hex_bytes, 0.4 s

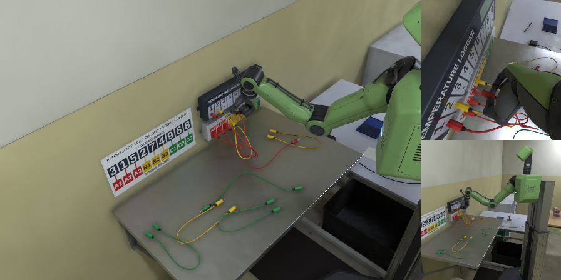R 27 854 1152, -64 77 -4, 62 54 57, 1, tips 19 35 105, 20 58 107, 7 45 63, -10 44 55. Base. Camera 1030, -5 65 76, 100 8 0

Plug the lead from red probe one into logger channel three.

8F57F389D7FB7B379BFFF800800800800800800800800800800800800800800800
